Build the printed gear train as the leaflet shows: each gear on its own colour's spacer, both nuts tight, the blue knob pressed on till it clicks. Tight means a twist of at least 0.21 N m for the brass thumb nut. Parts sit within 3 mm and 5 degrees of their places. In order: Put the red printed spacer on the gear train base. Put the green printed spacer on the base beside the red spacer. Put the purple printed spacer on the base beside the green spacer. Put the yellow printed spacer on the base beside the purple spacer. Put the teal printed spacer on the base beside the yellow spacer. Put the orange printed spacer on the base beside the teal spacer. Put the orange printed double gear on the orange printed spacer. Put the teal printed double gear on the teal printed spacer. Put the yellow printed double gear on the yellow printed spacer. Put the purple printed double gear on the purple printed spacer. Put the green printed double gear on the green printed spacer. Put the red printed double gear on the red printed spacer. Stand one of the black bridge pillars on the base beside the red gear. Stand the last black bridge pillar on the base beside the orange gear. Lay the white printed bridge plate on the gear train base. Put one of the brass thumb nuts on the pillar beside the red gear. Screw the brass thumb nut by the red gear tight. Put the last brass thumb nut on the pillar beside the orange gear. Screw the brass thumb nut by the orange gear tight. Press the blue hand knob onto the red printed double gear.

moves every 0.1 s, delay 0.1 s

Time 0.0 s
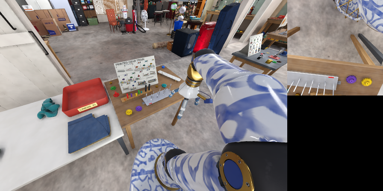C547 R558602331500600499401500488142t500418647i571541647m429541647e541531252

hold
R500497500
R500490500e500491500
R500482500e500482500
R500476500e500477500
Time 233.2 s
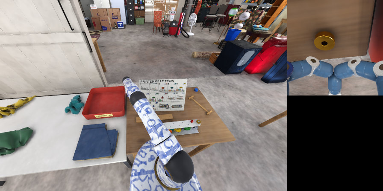C547 R473684439498590543410479538000t500490630i506503630m494503630e501600340

Rt500499503i504503503
R503499502
R502499501
R502501500
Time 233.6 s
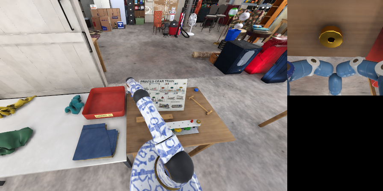C547 R474684441494590544408478532006t500488633i509505632m491505632e503599341

R502505500m499500501
R503509500
R503513500
R501515500
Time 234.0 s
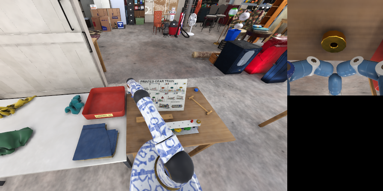C547 R474687441494590544408478532006t500488633i510505632m491505633e503600342

R500513500
R500508500
R501504499
hold
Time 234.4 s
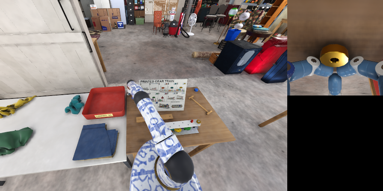C547 R474692440494590544408478532006t500488633i510506632m491505633e503604342

R501500497
R501500493
R501499489
R502499486
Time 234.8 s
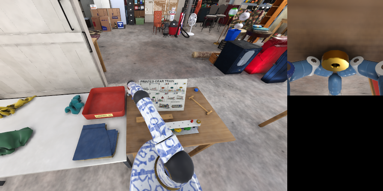C547 R475692439493589544408478532006t500488633i510506633m491505633e503602342

R503499482
R503499478
R503500475
R504500473
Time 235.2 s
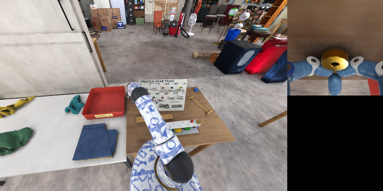C547 R476692429493589544408477532006t500488633i510506633m491505633e501590337

R504500475
R503500479
R502500485
R502500490
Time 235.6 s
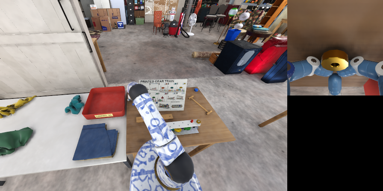C547 R477692420493589544408477532006t500488633i510506633m491505633e500583334

R501500495
hold
R500499500
hold
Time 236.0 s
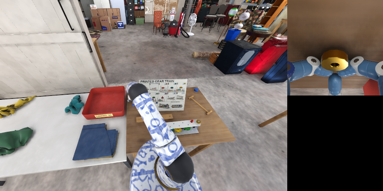C547 R478692419494590544408478532006t500488633i510506633m491505633e500581333

hold
hold
R500495501491500499500t500495500i505503500m495503500e503505504
R500490501483501498500t500489500i510505500m490506500e507511510
R501487496479501497500t500485500i513508500m486508500
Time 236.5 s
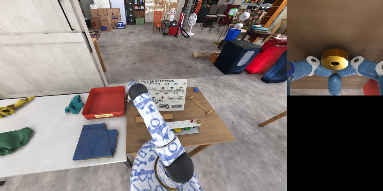C547 R478691419494592540408480533009t500487633i511506633m490506633e500582334

R502487490479501497500t500488500i511506500m489507500
R502489485479501497500i507504500m493504500
R502493484480501498500
R502496489487501499500
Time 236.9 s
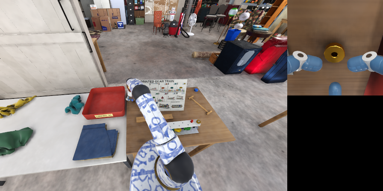C547 R478687414499599511408495538039t500472633i524514632m476514633e503588338

R501498496494500499500
R501499499
hold
hold
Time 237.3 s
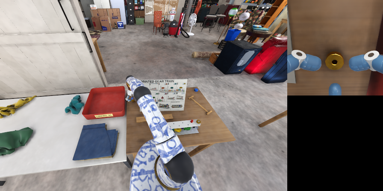C547 R479685411501600499408501539042t500471633i525514633m475514633e505593340

hold
R500501499
hold
hold
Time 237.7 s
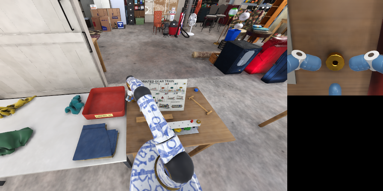C547 R479686411501600499408501539042t500471633i525514633m475514633e505593340

hold
R500504500
R499509500
R499513500
R500514501
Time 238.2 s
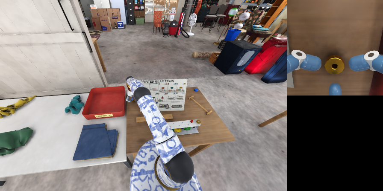C547 R479688411501600499408501539042t500471633i525514633m475514633e504594341

R500511501
R500508500
hold
hold
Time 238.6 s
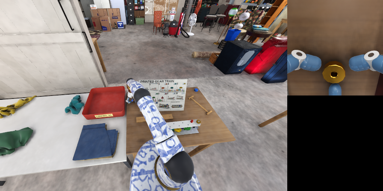C547 R479693411501600499408501539042t500471633i525514633m475514633e504598341

hold
Rt500507500i496498500m504498500
R500499500
Ri496498500m504498500
Rt500503499i496498500m504497500
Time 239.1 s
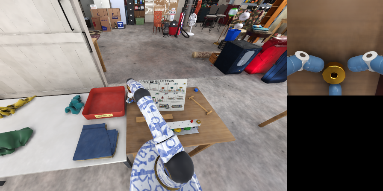C547 R479693411501600499408501539034t500476633i523513633m478513633e504598341

Ri496498500m504497500
Rt500503500i496498500m504497500
Rt500497500i496497500m500501500
Rt500500499i498499499m503499498
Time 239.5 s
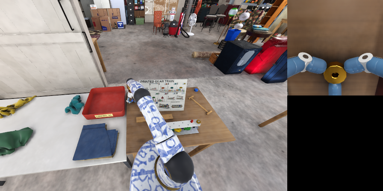C547 R479693411501600499408501539027t500479633i518511633m481511633e504598341

Rt500503497i495497496m506496496
Rt500505498i494497496m508496496
Rt500504498
hold
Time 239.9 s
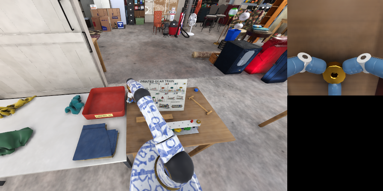C547 R479693411501600499408501539025t500478632i517510632m482510632e504598341

Rm506497497
hold
hold
R500495500500490501500
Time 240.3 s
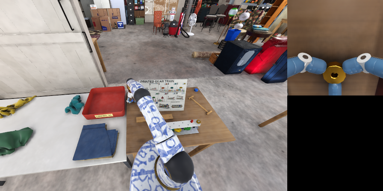C547 R479693411501600499408501539025t500479632i517510632m482510632e504598341

R500490499500479500500
R499488494501474500500
R497488487500474500500t500504498i493497497m508496496
R495488479500474500500t500505498i492496496m509495495
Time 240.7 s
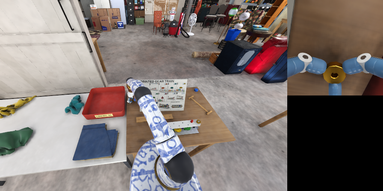C547 R478689409500600500401500511025t500479632i517510632m482510632e505594341

R494489473500474500500t500505497i492496495
R492489466500475500500
R491487462500475499500
R491485457499474499500
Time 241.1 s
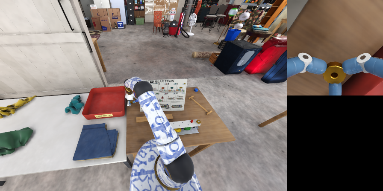C547 R475685397500600500404500473025t500479632i517509632m482510632e505580336

R489484452499474500500
R488483448499474500500
R488482444499474499500
R487481443499475499500
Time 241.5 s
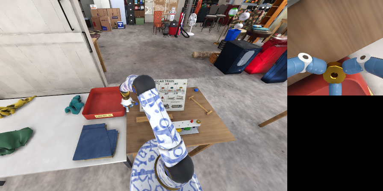C547 R471678376500600501421500438025t500479632i517509632m482510632e507565326

R487481442499475500500e501471468
R487481442499474500500e502474468
R487481442499474499500
R487481443499475499500
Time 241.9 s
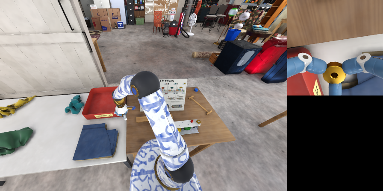C547 R466670351500600501450501413025t500479632i517509632m482510632e508551312

R487482444499475499500
R488484450499475500500
R490486458499474500500
R493489469499474500500
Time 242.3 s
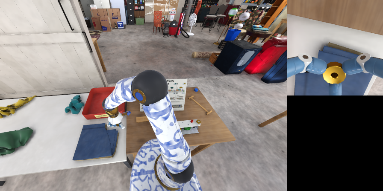C547 R461662329500600501486501401025t500479632i517509632m482510632e511543301

R495493479499476499500
R497497490499486499500i493497496m509495494
R499499497499495500500
R500499500t500503498i495499498m506497496
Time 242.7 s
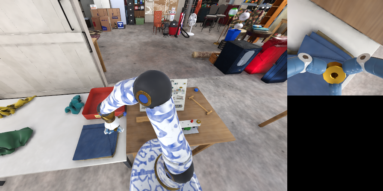C547 R459660321501600500514500401025t500479632i517509632m482510632e512541297

hold
hold
hold
B500498500
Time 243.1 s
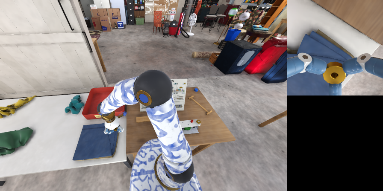C547 R459660321500600500514500401025t500479631i517510632m482510632e513541297

B500492500
B500484500
B500474500
B500466500
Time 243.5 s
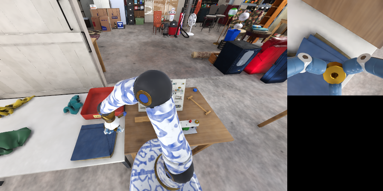C547 R459660321501600500514500401025t500479631i517510632m482510632e513541297

B500458501
B500452501
B500446500
B499443500
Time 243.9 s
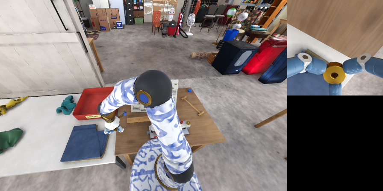C547 R459660321501600500514500401025t500479631i517510632m482510632e510541297

B499439500
B500439500
B500439501
B500441501
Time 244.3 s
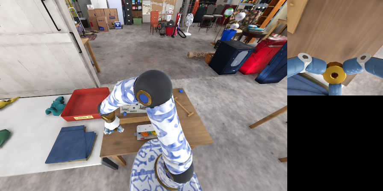C547 R459660321500600500514500401025t500479631i517510632m482510632e513541297

B500444500
B499449500
B499455500
B500462500
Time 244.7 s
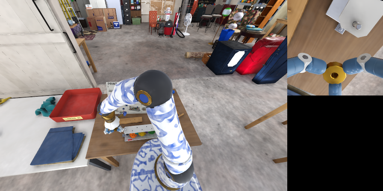C547 R459660321500600500514500401025t500479631i517510632m482510632e510541297

B500469500
B500478500
B500487500
hold
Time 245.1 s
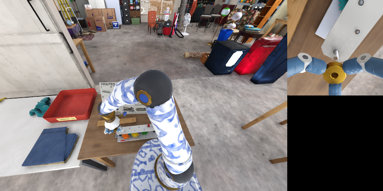C547 R459660321500600500514500401025t500479631i517510632m482510632e511541297

hold
hold
hold
hold
R501501500
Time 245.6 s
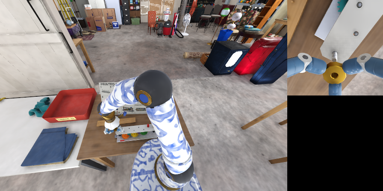C547 R459660321500600500514500401025t500479631i517510632m482510632e512541297

R502503501501500499500
R503505502
R502505502501500499500
R502505501
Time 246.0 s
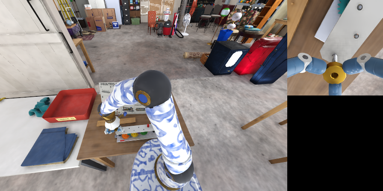C547 R460661322501600501514501401025t500479631i517510632m482510632e512541298

R501505500
R500505499
R500505500
R500506500i494497497m508497496
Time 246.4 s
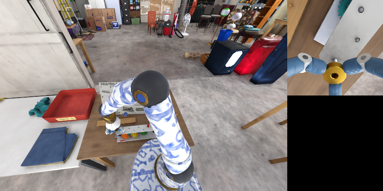C547 R460663322502600501514501401025t500479631i517510632m482510632e510542299

R500498500t500505499i493496496m509496495
hold
hold
Ri492497496
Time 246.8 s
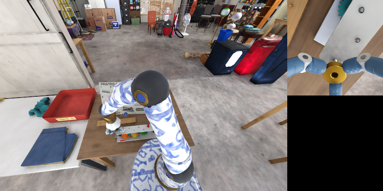C547 R460663322502600501514501401025t500479632i518509632m483511632e511542298

hold
hold
R500496499t500503498i494499497m505497497
R500493499
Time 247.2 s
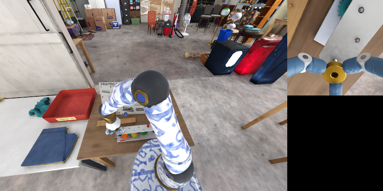C547 R460663322502600501514501401025t500479632i518509632m483511632e511542298

R500494499t500504498m506496497
Rm506496497
hold
hold
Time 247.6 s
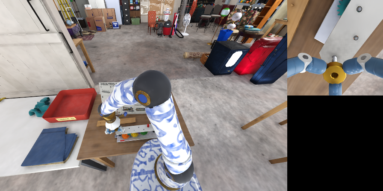C547 R460661322502600501514501401025t500479632i517510632m482511632e512541298

hold
R501501500
R501503500
R500504500
R500505500
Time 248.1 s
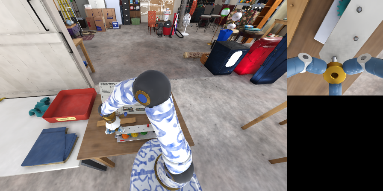C547 R460662322502600501514501401025t500479632i517510632m482510632e512541298

R500505500
R500506500
R500506500i494497497m508496495
Rt500505498i493496497m509496495
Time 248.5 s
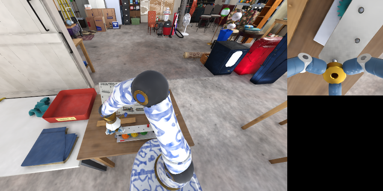C547 R460664322502600501514501401025t500479632i517510631m482510632e510542299

Rm509496494
Rt500503499i494498498m506497497
Rt500503498m505497497
R500501499
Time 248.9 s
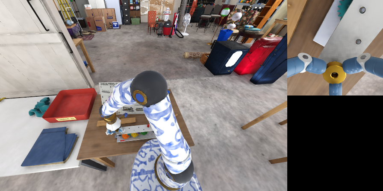C547 R460665322502600501514501401025t500479632i518509632m483510632e510543299

R500503499
R500504500
R500504500t500505498i493498496m507497496
R500504500t500504498i494498497m506497497
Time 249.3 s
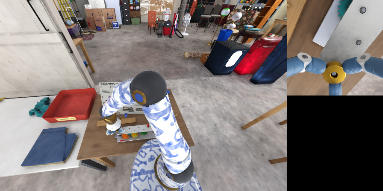C547 R460666322502600501514501401025t500478632i518509632m483510632e510543300

R500503500m505497497
R499502499500511500500t500505498i493498497m506497497
R499502500500533500500i493497496m507496496
R499501500500551500500t500506497i492497496m508496496
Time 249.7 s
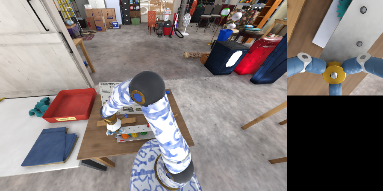C547 R460667322502600501502501400025t500478632i518509632m483510631e508544299

R499501500500558500500
R500501500499559500500
R500501501499559500500
R500501501500558500500
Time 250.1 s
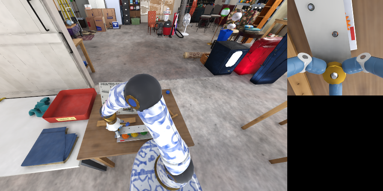C547 R460667322502600499435501424025t500479631i518509632m483510631e506543296

R500501501500558500500e490500487
R500501501500558500500
R501501501500559500500
R501501501499559500500
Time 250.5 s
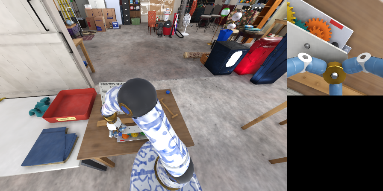C547 R460667323501600498400501499025t500479631i518509632m483511631e502543292

R501501501499559500500
R501501500500559500500i491498496m506494496
R502501500500559500500
R502501500500559501500
